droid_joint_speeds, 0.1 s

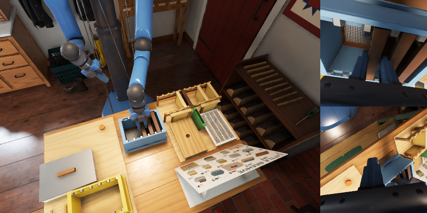R joints 0 -16 139 31 -111 29, 331 -110 245, 13 48 -87, 22 84 50, 0. L joints -24 28 68 -5 -81 22, 616 0 134, 26 -1 -97, 4 100 0, 26. Torso joints 774. Base. Camera 1011 -79 921, -51 23 -83, 36 93 4

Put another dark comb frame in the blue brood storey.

[0.00, 0.00, 0.00, 0.00, 0.00, 0.00, 1.00, 0.00, 0.00, 0.00, 0.00, 0.00, 0.00, 0.64, 0.000, 0.000, 0.000, 0.00]
